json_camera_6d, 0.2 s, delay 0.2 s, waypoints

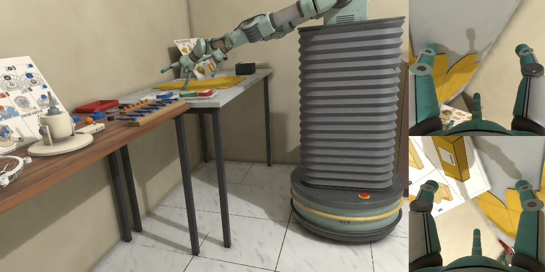R 6 -460 2081, -72 55 42, 7 66 -75, 142, tips 0 -82 147, 71 41 147, -71 41 147. L -158 -327 1715, -66 50 57, -71 -14 -69, 142, tips 0 82 147, 71 -41 147, -71 -41 147. Base. Camera 1029, -10 -95 -30
{"right": {"position": [0.006, -0.460, 2.081], "rotation": [0.686, 0.515, 0.514, 0.065, 0.660, -0.748], "gripper": 0.142, "thumb": [0.000, -0.082, 0.147], "index": [0.071, 0.041, 0.147], "middle": [-0.071, 0.041, 0.147]}, "left": {"position": [-0.158, -0.327, 1.715], "rotation": [0.265, 0.856, -0.445, -0.707, -0.141, -0.693], "gripper": 0.142, "thumb": [0.000, 0.082, 0.147], "index": [0.071, -0.041, 0.147], "middle": [-0.071, -0.041, 0.147]}, "base": [0.000, 0.000, 0.000]}

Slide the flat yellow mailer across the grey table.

{"right": {"position": [0.007, -0.450, 2.083], "rotation": [0.684, 0.518, 0.513, 0.067, 0.656, -0.752], "gripper": 0.142, "thumb": [0.000, -0.082, 0.147], "index": [0.071, 0.041, 0.147], "middle": [-0.071, 0.041, 0.147]}, "left": {"position": [-0.156, -0.319, 1.717], "rotation": [0.267, 0.855, -0.444, -0.705, -0.140, -0.695], "gripper": 0.142, "thumb": [0.000, 0.082, 0.147], "index": [0.071, -0.041, 0.147], "middle": [-0.071, -0.041, 0.147]}, "base": [0.000, 0.000, 0.001]}
